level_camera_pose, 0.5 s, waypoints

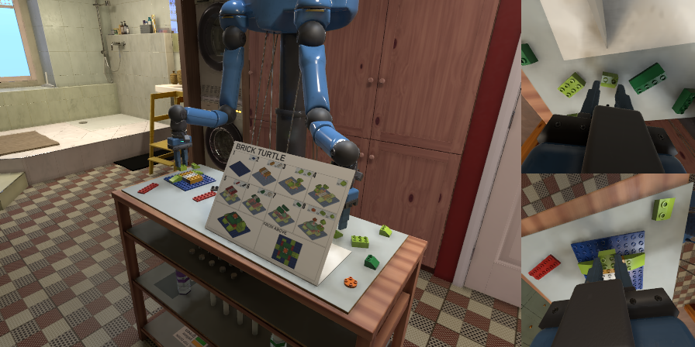R -353 479 1354, -1 100 -1, 71 1 70, 25. L 241 498 866, 0 100 0, -52 0 85, 30. Base. Camera 554, 0 36 93, 100 0 0
R412620588499600499571501570025 L560624467500600500448500585030 B500500500

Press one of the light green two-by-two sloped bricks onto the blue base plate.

R412625588500600499571501570013
